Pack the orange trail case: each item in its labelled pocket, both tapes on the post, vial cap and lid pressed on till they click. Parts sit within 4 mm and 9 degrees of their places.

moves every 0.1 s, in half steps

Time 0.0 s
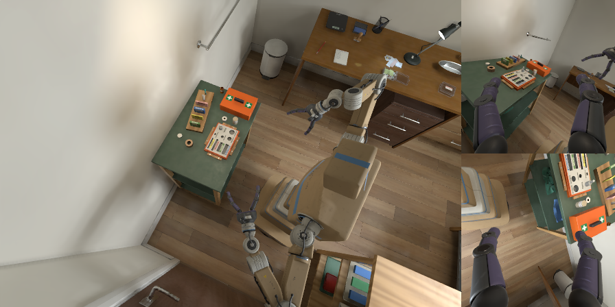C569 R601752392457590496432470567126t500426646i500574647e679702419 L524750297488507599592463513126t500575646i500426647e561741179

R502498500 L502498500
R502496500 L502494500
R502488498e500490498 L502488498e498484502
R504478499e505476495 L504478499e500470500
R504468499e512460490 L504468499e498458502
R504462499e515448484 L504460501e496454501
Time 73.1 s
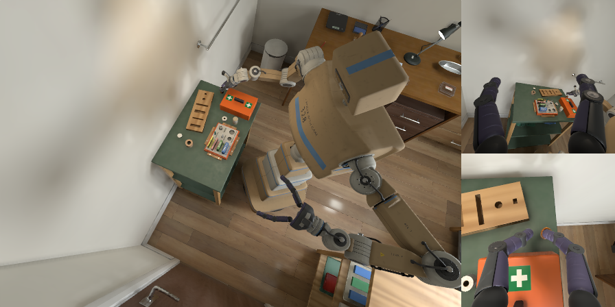C569 R496798486450581529551501586015t500484646i500515647e593745462 L542683281419507558553463577126t500575646i500426647e654666228

R504516535502536498500
R502512513502522500500
R501504504502510500500
R502500502
hold
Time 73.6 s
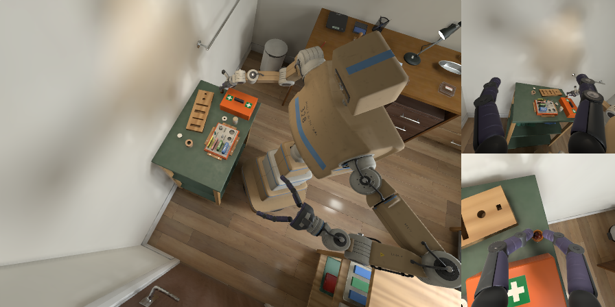C569 R496800489454581537563500578015t500484646i500515647e591744463 L542683281419507558553463577126t500575646i500426647e654666228

hold
hold
R500510500t500494500i500506500
R500520502t500489500i500511500
R502526502
R502526500
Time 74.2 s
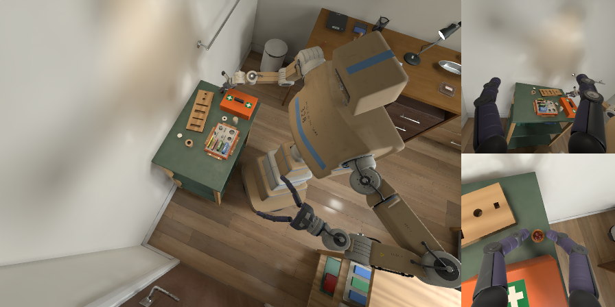C569 R496804489454581537563500578032t500475646i500523647e590744463 L542683281419507558552463577126t500575646i500426647e654666228

R502524498
R502520500
R500512500
hold
hold
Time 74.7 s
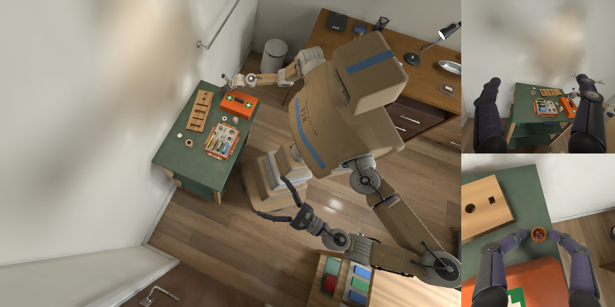C569 R496809489454581537563500578037t500473646i500526647e589745462 L542683281419507558553463577126t500575646i500426647e654666228

hold
R504502503t500505500i500495500
R504504501
Rt500505500i500495500
R502500500t500505500i500495500
Rt500505500i500495500
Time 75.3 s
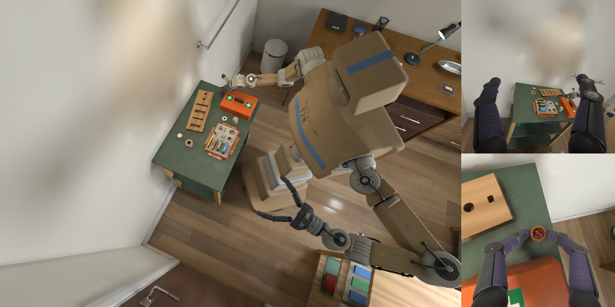C569 R496809489454581537563500578025t500479646i500521647e589745462 L542683281419507558552463577126t500575646i500426647e654666228

Rt500505500i500495500
Rt500502499i500497499
Rt500504498i500492497
Rt500508497i500487495
R502496502t500509497i500487495
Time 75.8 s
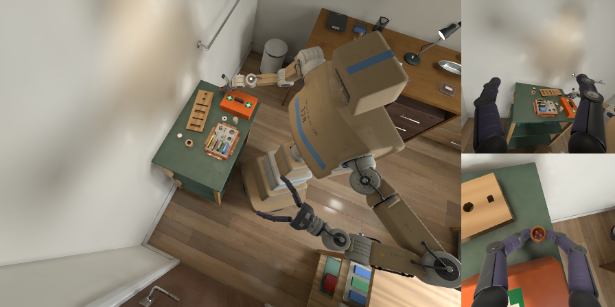C569 R496810489454581537563500578021t500481646i500519646e589745462 L542683281419507558553463577126t500575646i500426647e654666228

R502490502t500509497
R502482500i500487496
R502466500500496500500
R501450496500492500500e512496510
R502428486500486500500e517498505
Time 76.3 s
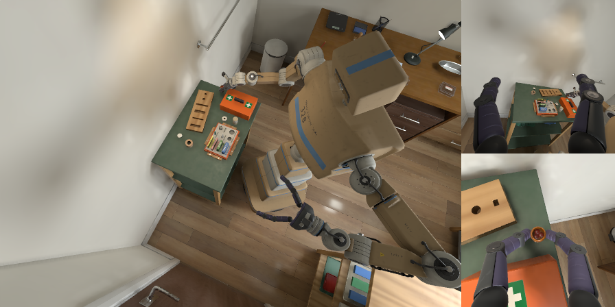C569 R496803489453581536561500580021t500481646i500518646e591744463 L542683281419507558553463577126t500575646i500426647e654666228

R504416474500482500500e518506491
R510430455500478500500e520512479
R513458435500476500500e521512475
R513482413500478500500e523506484
R514498395498478500500e525500498
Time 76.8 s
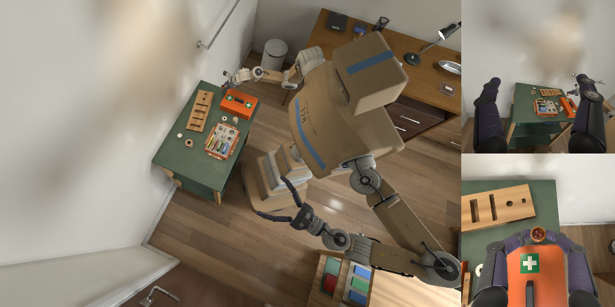C569 R498790475448581527545499589021t500481646i500518646e596746459 L542683281419507558553463577126t500575646i500426647e654666228

R516504387498478500500
R518504385500478500500
R518506385500478500500
R516506385498478500500
R516506385498478500500
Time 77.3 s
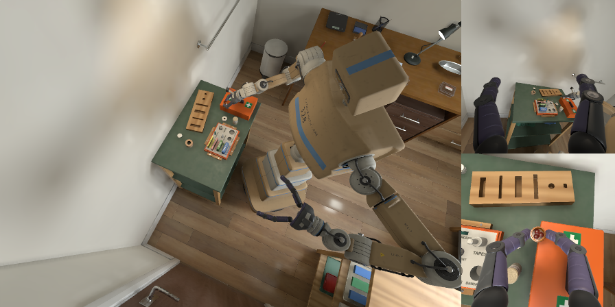C569 R502791445444581517527499596021t500481646i500518646e596743466 L542683281419507558552463577126t500575646i500426647e654666228

R518506385498478502500
R520506384498476500500e419480520
R520506386498478500500e413486499
R520506384498478500500e409492476
R522510384498480500500
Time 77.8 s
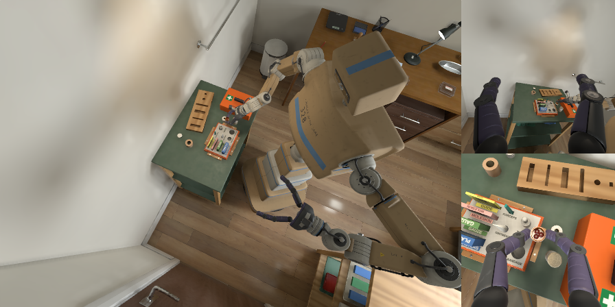C569 R506793416441581505509500600021t500481646i500518646e575738469 L542683281419507558552463577126t500575646i500426647e654666228

R521518390500478498500
R522526400500478498500
R516534430498478500500
R511536461498482500500
R508526487498488500500
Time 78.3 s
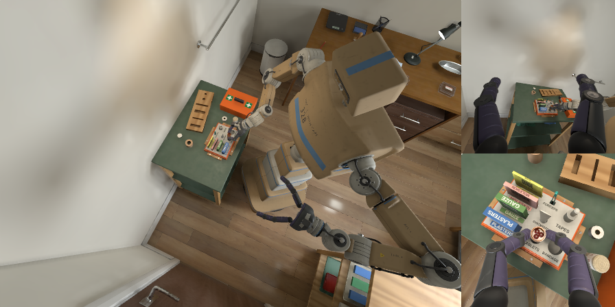C569 R509800395441581495491499600021t500481646i500518646e569742457 L542683280419507558553463577126t500575646i500426647e654666228

hold
hold
hold
hold
R504502503
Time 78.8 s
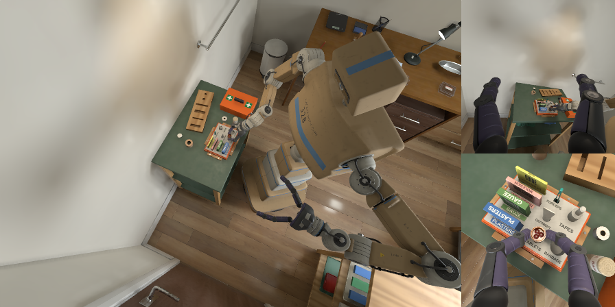C569 R510802394441581494489500599021t500481646i500518646e571743457 L542683280419507558553463577126t500575646i500426647e654666228

R504506503
R504508503500500498500
R502508502
R502510502500500500500
R502510502
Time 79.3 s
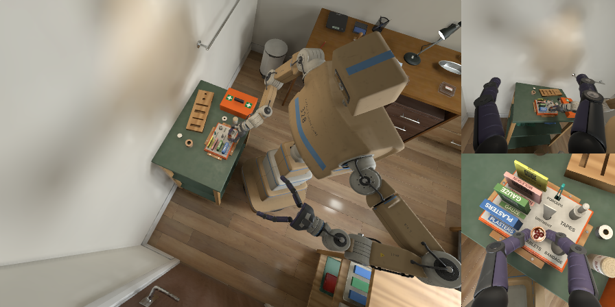C569 R510804394442581494489500599021t500481646i500518646e572744457 L542683280419507558552463577126t500575646i500426647e654666228

R502510502
R502508502
R502508502
R502508502
R502510502e496498497
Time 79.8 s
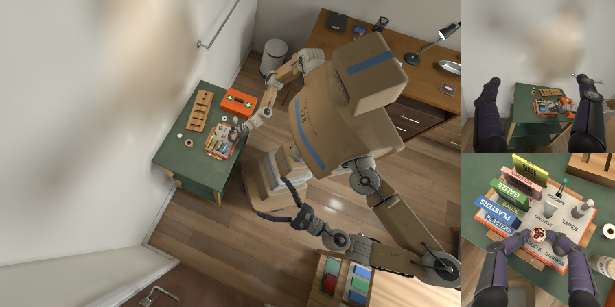C569 R510807394442581494489500599021t500481646i500518646e573744456 L542683281419507558553463577126t500575646i500426647e654666228

R502510502
hold
hold
hold
R502496502t500507498i500490497
Rt500502499i500497499
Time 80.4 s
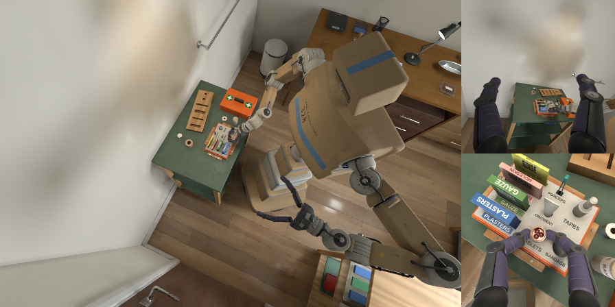C569 R510809394442581494489500599021t500481646i500518646e572744456 L542683280419507558553463577126t500575646i500426647e654666228

R502494502t500499500i500501500
Rt500497500i500503500
R502490502t500495500i500504500
R500484502t500496500
R500472502i500503500
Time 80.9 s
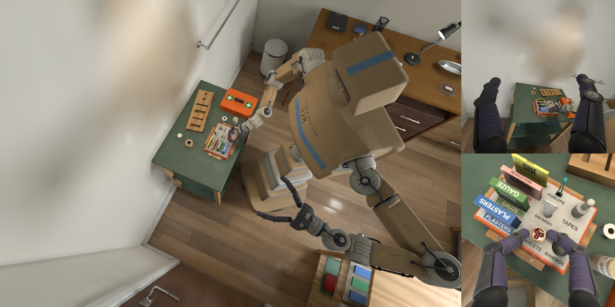C569 R510807394442581494489500599030t500476646i500522647e572744456 L542683281419507558553463577126t500575646i500426647e654666228

R502466502500498500500
R504466511500486498500
R506468525500472498500
R514474559500460498500e560478575
R523478589502452498500e552454598
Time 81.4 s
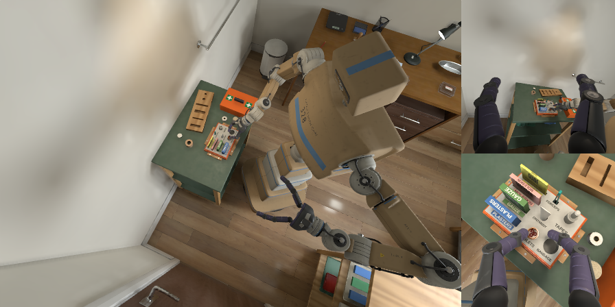C569 R511799400444582484472500596032t500475646i500524647e579741466 L542683280419507559553463577126t500575646i500426647e654666228

R532484609503446496500e527424612
R535490616503444494500e505398612
R532500605501446492500
R526506594501448492500
R516510562501458494500
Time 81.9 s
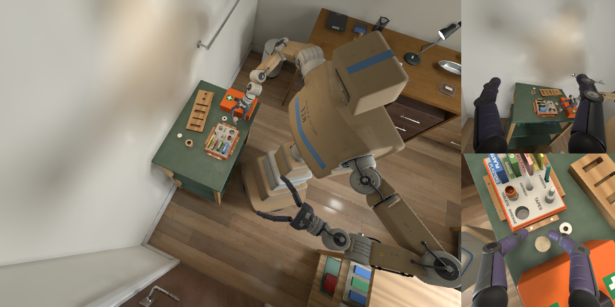C569 R519798425460584464432499573032t500475646i500524647e581718491 L542683281419507558553463577126t500575646i500426647e654666228

R507512532501470496500
R504508511500484498500
R504502503500494500500
hold
hold
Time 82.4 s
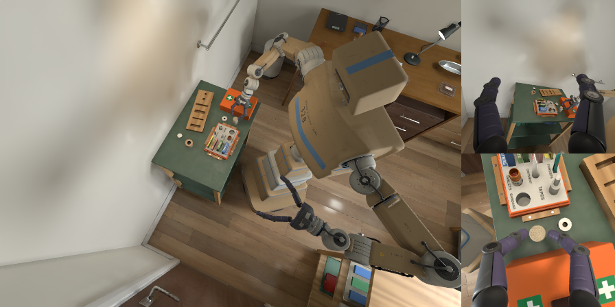C569 R520800429467585459422500563032t500475646i500524647e580715492 L542683281419507558553463577126t500575646i500426647e654666228

R500510498t500494500i500506500
R499522496
R501526496
R502522498
R502520500
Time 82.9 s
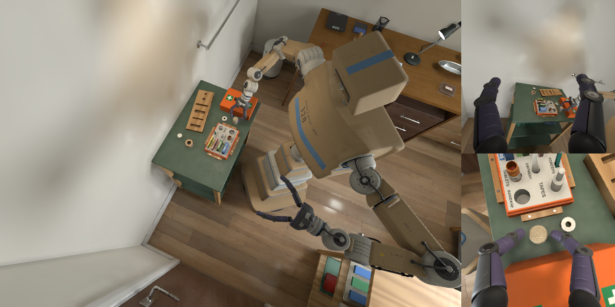C569 R519805429467585459422500563044t500469646i500530647e580719490 L542683281419507558552463577126t500575646i500426647e654666228

R502518500
R502512500
hold
hold
hold
R502500500t500505500i500495500
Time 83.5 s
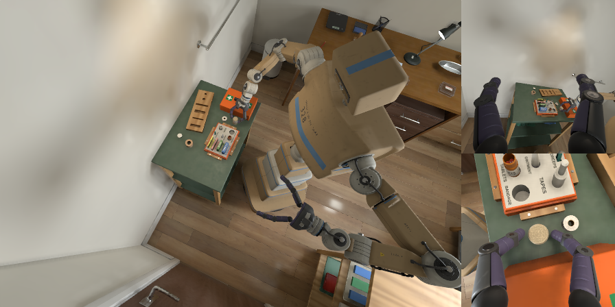C569 R519808429467585459422500563044t500469646i500530647e580721489 L542683281419507558553463577126t500575646i500426647e654666228

R502502500
Rt500505500i500495500
Rt500505500i500495500
Rt500505500i500495500
Rt500505500i500495500
Rt500502499i500496499
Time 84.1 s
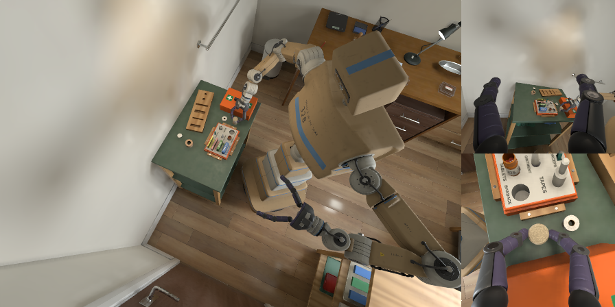C569 R519808429467585459422500563030t500477646i500524647e580721489 L542683281419507558553463577126t500575646i500426647e654666228

Rt500505498i500491497
Rt500508497i500486495
hold
R500490502t500509497i500487496
R500482500
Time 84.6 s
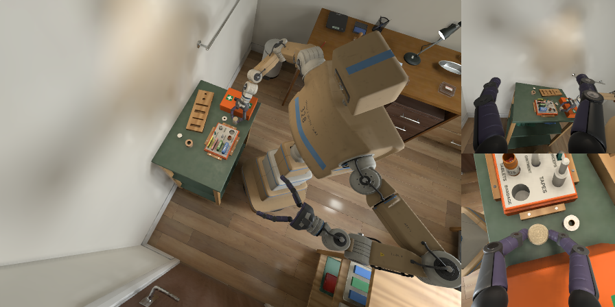C569 R519808429467585459422500563028t500477646i500522646e580721489 L542683281419507558553463577126t500575646i500426647e654666228

R499468494
R497458483
R491456460
R485462434
R478474417
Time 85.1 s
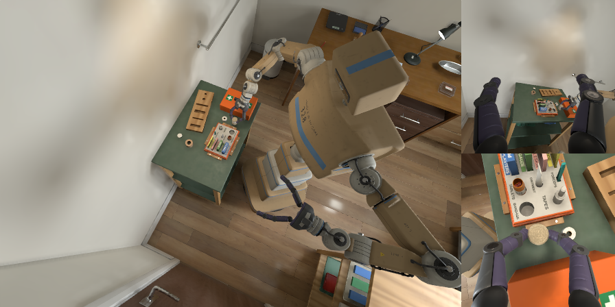C569 R518799421467585459422500563028t500477646i500522646e577721488 L542683281419507558552464577126t500575646i500426647e654666228

R478490415
R485506434
R491514460
R499512484
hold
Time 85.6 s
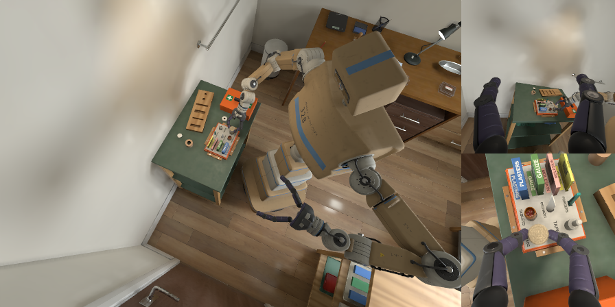C569 R514800406467585459422500563028t500477646i500522646e572730478 L542683281419507558552463577126t500575646i500426647e654666228

hold
hold
hold
R502502502
R502506502
R502510502
